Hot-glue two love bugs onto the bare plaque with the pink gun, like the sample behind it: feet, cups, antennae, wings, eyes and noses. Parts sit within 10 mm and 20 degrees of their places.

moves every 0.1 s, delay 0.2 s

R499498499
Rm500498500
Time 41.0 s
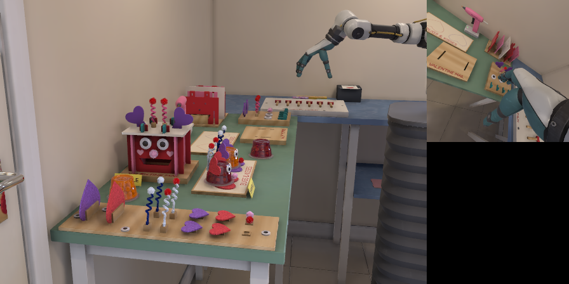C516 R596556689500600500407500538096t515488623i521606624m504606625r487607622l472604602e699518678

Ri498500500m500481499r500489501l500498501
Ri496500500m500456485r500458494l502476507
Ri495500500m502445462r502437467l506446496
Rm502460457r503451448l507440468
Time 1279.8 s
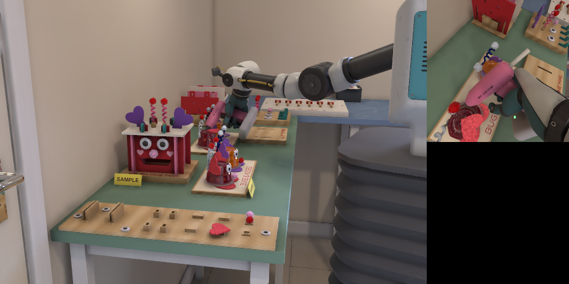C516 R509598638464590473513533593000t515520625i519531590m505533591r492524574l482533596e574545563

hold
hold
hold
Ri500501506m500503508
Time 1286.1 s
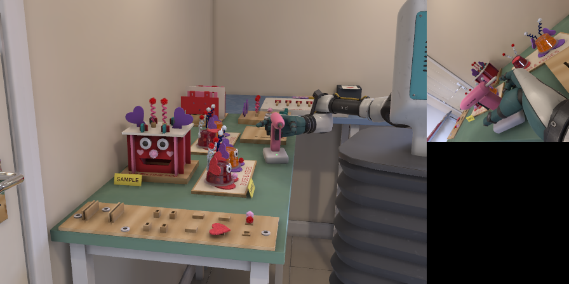C516 R549587601459505409409494540071t515489623i515605624m506544580r490540575l479536574e636564573

R502496500498501497500t500506501i500493501r500501495
R507488507487506484500t500511501i500488501
R512480514476512470500t500515501i500488501r500500497
R513475519472517463500t500512500i500493499
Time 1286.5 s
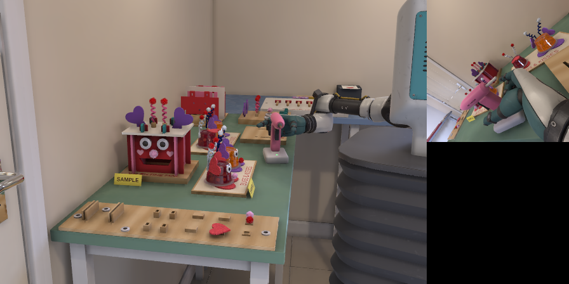C516 R550587601459504409409497541065t515492624i515599626m506544574r490540568l478539560e636564573

R511474521475519463500t500512500i500492499
R503479522481521466500t500513500i500490500
R495484522485522469500t500512500i500489500
R483495521486524474500t500511500i500488500
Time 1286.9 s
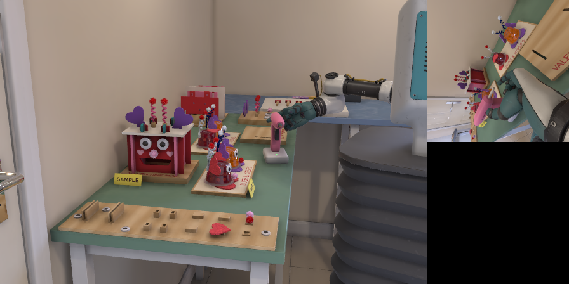C516 R554578610440499420431551551042t515508624i515586625m506544574r490540566l478539560e653554576

R473506520484527478500t500509500i500488500
R462517517480530480500t500508500i500493500
R452526514472532481500t500502500i500494500
R443531510464534483500t500503500
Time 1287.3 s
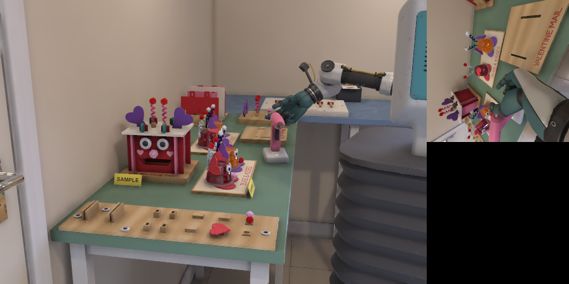C516 R546578619419509442470578554021t515522625i515571626m506544574r490540566l478539560e655551578

R435534504455537484500t500503499i500495499
R430532496452536486500t501512497i501488497m500500498r500500498l501500498
R438521492465525490500t500502499i500497499m500499500r501500500l501500500
R451509491482512495500t500506499i500494499m500500498r500500498l500500499
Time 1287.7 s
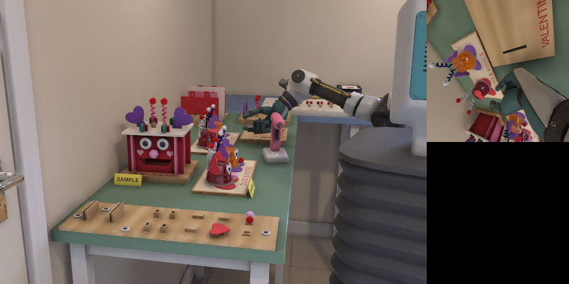C516 R521591624402510482509599507010t515528624i516563625m506544574r490540566l479539559e618570568

R471500495t499496502i499506502m500500501r500500501l500500501
R484499496
Rt500496501
R497498498
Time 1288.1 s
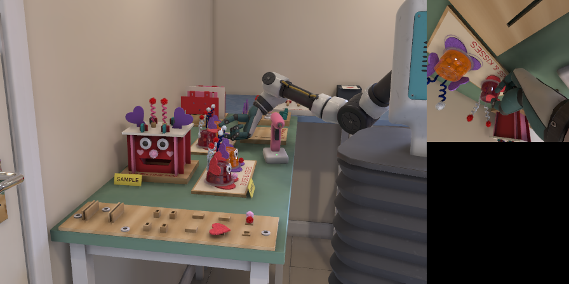C516 R507594623401512491513599490009t515530624i515563625m506544573r490540565l479539559e603568565

hold
R500498498
hold
hold
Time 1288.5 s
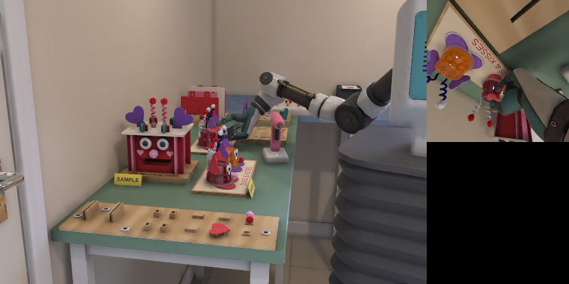C516 R506594623401512491513599490013t515527624i515566626m506544574r490540566l479539560e601567564

R499498499t500505500i500494500
R498498499
Rt500505500i501493499
Rt500504500i501493500
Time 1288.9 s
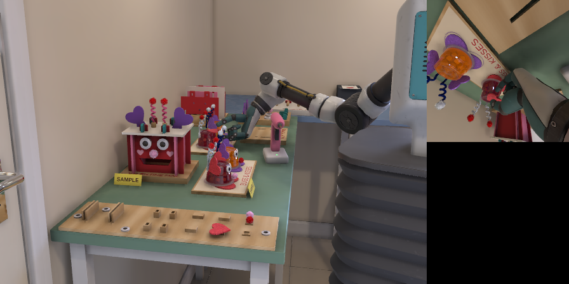C516 R506594623401512491513599490007t515531624i515562626m506544574r490540566l479539560e600567564

Rt500504500
Rt500504500i501495500
Rt500504500i501494499
Rt499504500
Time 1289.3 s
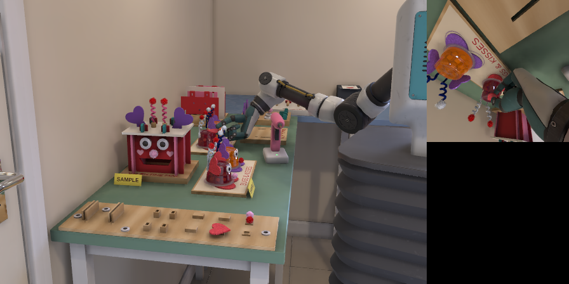C516 R505594623401512491513599490000t515535624i516556626m506544574r490540566l479539560e600567564

R501495499t500505500
R504491499502499499500t500504499i500496499
R514484498514494496500t501507497i501492497m500500498r500500498l500501498
R525479498529487493500t501510496i502487495m500500497r500500497l501500497
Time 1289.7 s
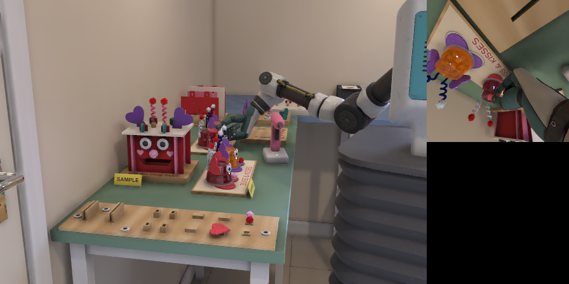C516 R506593623401513491514599491000t515538625i517553626m506544574r490540566l479539560e600567564

R528477500544481490500i502489495m500500497r500500497l501500497
R523477505552477488500t501512496i502489496m500500497r500500497l501501497
R508482512555473486500m500500497r500500497l501500498
R493488519555471484500m500500497r500500497l500500498
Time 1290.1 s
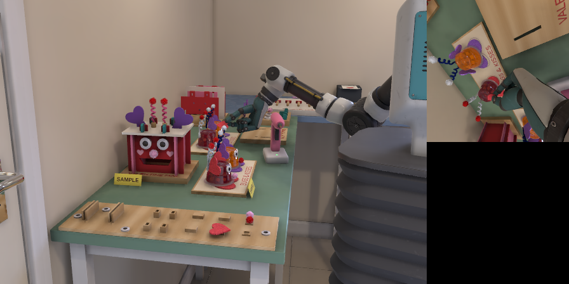C516 R514587623406528482521592533000t515538624i517551625m506544571r490540563l479539557e606570563

R477495522553468483500m500500497r500500497l500500498
R467500519550466482500
R462504510546464482500t502511496m500500497r500501497l500501498
R463507499539466484500
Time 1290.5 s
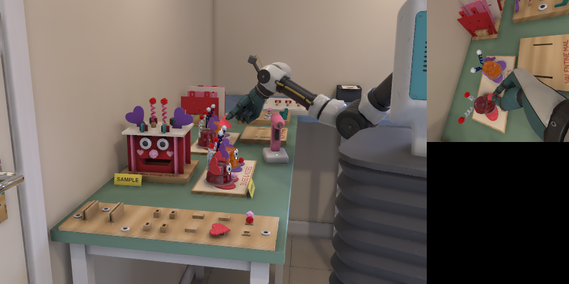C516 R512585630423560479509544589000t515539624i517551625m506544567r490540559l479540554e600571559

R470507491525477490500m500500497l500501498
R480505488m500501498r499501499
R489502489503498500500
R496500491
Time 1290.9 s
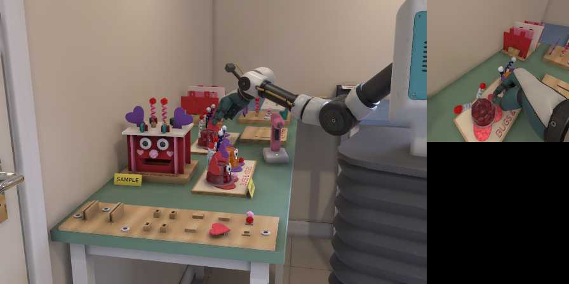C516 R500589631443581484477503597000t515539624i517551625m506544564r490541557l478541551e588567556

Rr500502499l500501500
hold
hold
Rt501509497i502490496
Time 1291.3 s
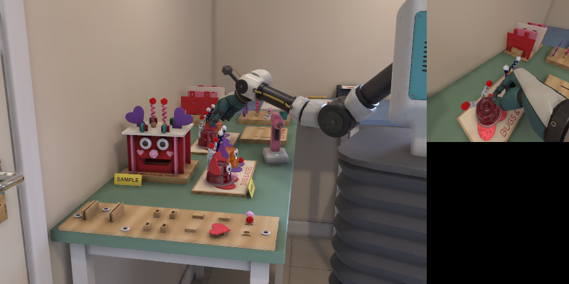C516 R498590628443581485476501597000t515539624i517551625m506545563r490542556l478542551e586567553

R499498498499500500500t501507498i501492497
R498498499498500499500t500506499i500494498r500500501
R498498499t500505499i500495498m500500502l501499501
Rt500504499i500496499m500499503r500499502l501499502
Rm500499503r500499503l501499503
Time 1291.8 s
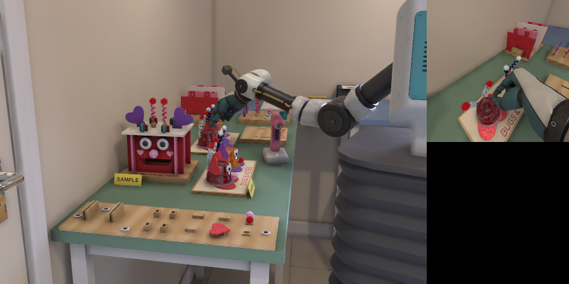C516 R498590628443581484477503597000t515538624i517551625m506545563r490543556l478542551e586567554

Rt501503499i501496499m500499503r500499503
Rm500500503l500499502
R500498499i501497499r500499502l500499502
R500498500498500499500m500500502
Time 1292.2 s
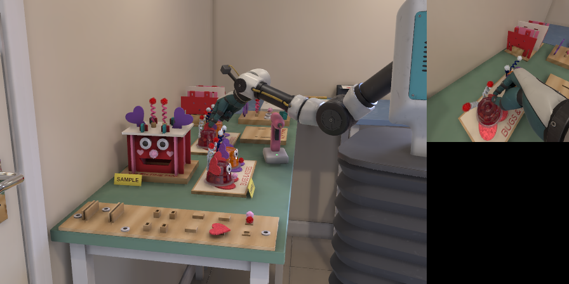C516 R498590628444581483476503597000t515537625i517551626m506544567r490542560l479541554e585566554

Ri500498499
Rm500500501r500500501
Rm500500501l501500501
hold
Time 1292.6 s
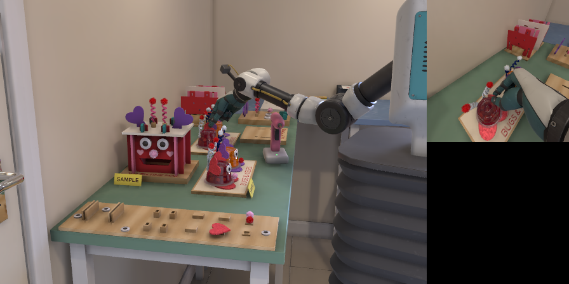C516 R498590629444581482477505597000t515536625i517550625m506544569r490541561l478540556e585565555

Rt500504499r500500501
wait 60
R501497499
hold
hold
hold
hold
hold
hold
hold
hold
hold
hold
hold
hold
hold
hold
Rt500502499
Rt500501500
Rt500498500i500502501
Rt500496500i499505502
Rt500491499i498514501m500500501r500500501l500500501
Rt500489499i497520500m500500502r500500502l500500502
